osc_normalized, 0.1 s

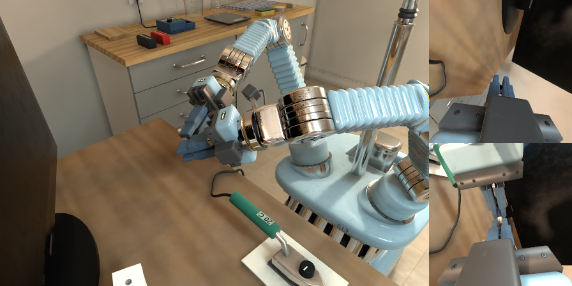R 635 -92 139, 88 35 -31, 41 -25 88, 8. L 665 -60 134, 49 -75 -45, 41 -25 88, 9. Camera 894 316 459, -50 -64 -58, -77 64 -4

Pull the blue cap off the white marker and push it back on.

[0.000, 0.000, 0.000, 0.000, 0.000, 0.000, 0.99, -0.007, -0.004, 0.002, 0.000, 0.004, -0.001, 0.23]
